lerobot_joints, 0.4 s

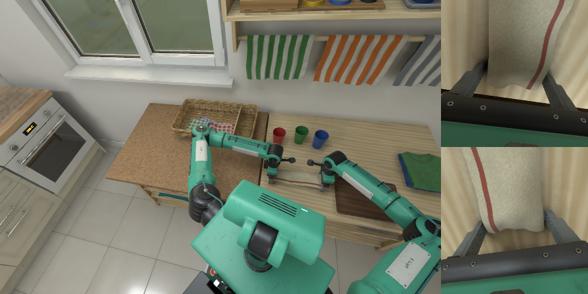R joints 84 18 -99 86 85 -79 -50, 608 -19 13, 1 0 -100, 87 49 1, 93. L joints 69 50 -84 119 73 -87 8, 481 207 12, 0 -1 -100, -87 -49 0, 94. Torso joints 539. Base. Camera -31 -30 1038, 37 46 -80, 67 -74 -11
{"right_j1.pos": 84.2, "right_j2.pos": 17.6, "right_j3.pos": -99.0, "right_j4.pos": 85.9, "right_j5.pos": 84.6, "right_j6.pos": -78.6, "right_j7.pos": -50.0, "right_grip.pos": 85, "left_j1.pos": 69.0, "left_j2.pos": 50.3, "left_j3.pos": -83.9, "left_j4.pos": 119.3, "left_j5.pos": 73.0, "left_j6.pos": -87.2, "left_j7.pos": 7.7, "left_grip.pos": 85, "t1.pos": 538.7, "forward.pos": 0.0, "left.pos": 0.0, "turn_left.pos": 0.0}

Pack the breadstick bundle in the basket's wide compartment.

{"right_j1.pos": 84.2, "right_j2.pos": 17.4, "right_j3.pos": -99.0, "right_j4.pos": 85.8, "right_j5.pos": 84.7, "right_j6.pos": -78.8, "right_j7.pos": -50.1, "right_grip.pos": 67, "left_j1.pos": 68.9, "left_j2.pos": 50.3, "left_j3.pos": -83.8, "left_j4.pos": 119.3, "left_j5.pos": 73.2, "left_j6.pos": -87.1, "left_j7.pos": 7.7, "left_grip.pos": 65, "t1.pos": 538.7, "forward.pos": 0.0, "left.pos": 0.0, "turn_left.pos": 0.0}
